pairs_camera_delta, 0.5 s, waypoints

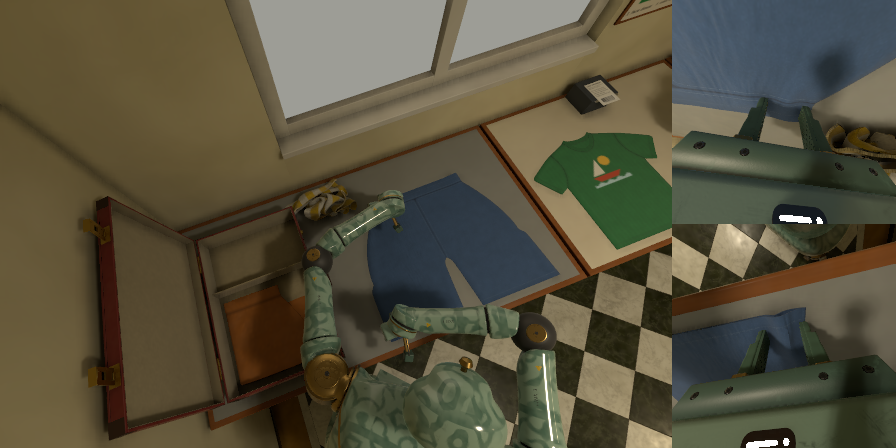R 196 338 1037, 8 41 91, -93 35 -8, 41. L 166 -59 1213, -3 1 100, -97 24 -3, 43. Base. Camera 1110, -7 -41 -91

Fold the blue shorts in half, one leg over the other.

R: position x=+2 y=+0 z=+3 rotation rx=-0.2 ry=+0.0 rz=+0.0 grip=-6 | L: position x=+3 y=+0 z=+3 grip=-6 | base forward=+0 left=+0 turn_left=+0.0
